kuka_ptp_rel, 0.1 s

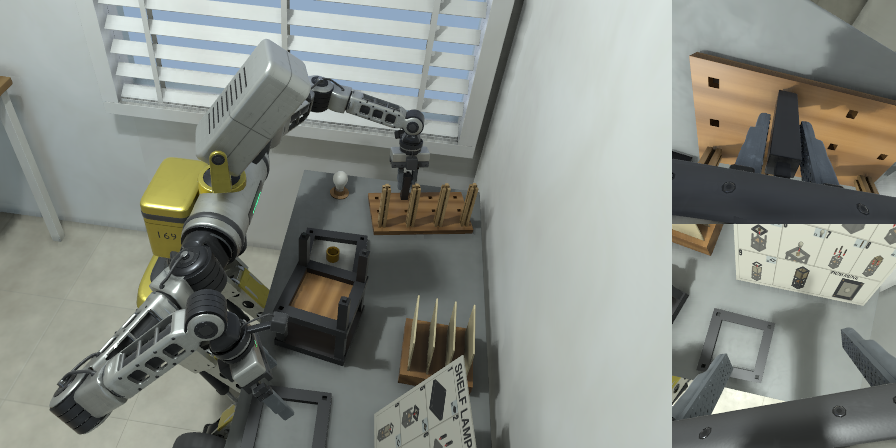R joints 110 116 -62 134 -74 100 -10, 249 -420 332, 50 0 -87, 43 -87 25, 110. L joints 78 71 -90 75 99 -76 -76, 457 460 73, 4 -17 -98, 98 21 0, 28. Torso joints 305. Base. Camera 381 -923 1245, -7 71 -70, 99 14 5

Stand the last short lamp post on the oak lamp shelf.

L: GRIP(0.4)
